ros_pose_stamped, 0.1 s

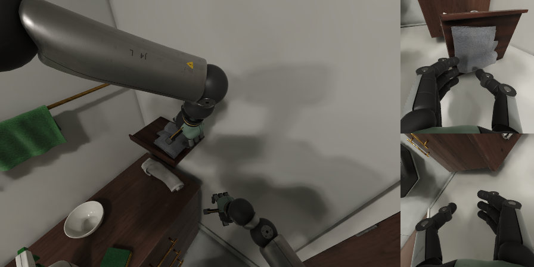R 435 -142 89, 45 10 -89, 89 3 46, 40, tips 0 -30 145, 23 28 146, 0 28 147, -23 28 146. L 582 -19 407, 50 16 -85, 65 58 49, 31, tips 0 25 145, 23 -24 147, 0 -24 146, -23 -24 147. Base. Head -8 42. Camera 137 -12 809, 73 -10 -67, -14 -99 0
right_pose: {position: {x: 0.4348, y: -0.1416, z: 0.0888}, orientation: {x: 0.668, y: 0.705, z: 0.199, w: 0.132}}
right_gripper: {position: 0.0402}
right_thumb: {thumb_x: 0.0000, thumb_y: -0.0302, thumb_z: 0.1449}
right_index: {index_x: 0.0230, index_y: 0.0279, index_z: 0.1465}
right_middle: {middle_x: 0.0000, middle_y: 0.0277, middle_z: 0.1466}
right_ring: {ring_x: -0.0230, ring_y: 0.0280, ring_z: 0.1464}
left_pose: {position: {x: 0.5822, y: -0.0191, z: 0.4073}, orientation: {x: 0.420, y: 0.866, z: 0.187, w: 0.197}}
left_gripper: {position: 0.0314}
left_thumb: {thumb_x: 0.0000, thumb_y: 0.0253, thumb_z: 0.1450}
left_index: {index_x: 0.0230, index_y: -0.0239, index_z: 0.1467}
left_middle: {middle_x: 0.0000, middle_y: -0.0238, middle_z: 0.1465}
left_ring: {ring_x: -0.0230, ring_y: -0.0239, ring_z: 0.1467}
base: {forward: 0.0000, left: 0.0000, turn_left: 0.000}
head: {pan: -0.140, tilt: 0.732}

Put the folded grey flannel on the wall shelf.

right_pose: {position: {x: 0.4345, y: -0.1422, z: 0.0888}, orientation: {x: 0.668, y: 0.705, z: 0.199, w: 0.132}}
right_gripper: {position: 0.0405}
right_thumb: {thumb_x: 0.0000, thumb_y: -0.0292, thumb_z: 0.1444}
right_index: {index_x: 0.0230, index_y: 0.0280, index_z: 0.1462}
right_middle: {middle_x: 0.0000, middle_y: 0.0283, middle_z: 0.1467}
right_ring: {ring_x: -0.0230, ring_y: 0.0277, ring_z: 0.1471}
left_pose: {position: {x: 0.5798, y: -0.0177, z: 0.4164}, orientation: {x: 0.430, y: 0.862, z: 0.176, w: 0.202}}
left_gripper: {position: 0.0319}
left_thumb: {thumb_x: 0.0000, thumb_y: 0.0255, thumb_z: 0.1449}
left_index: {index_x: 0.0230, index_y: -0.0244, index_z: 0.1464}
left_middle: {middle_x: 0.0000, middle_y: -0.0236, middle_z: 0.1462}
left_ring: {ring_x: -0.0230, ring_y: -0.0245, ring_z: 0.1463}
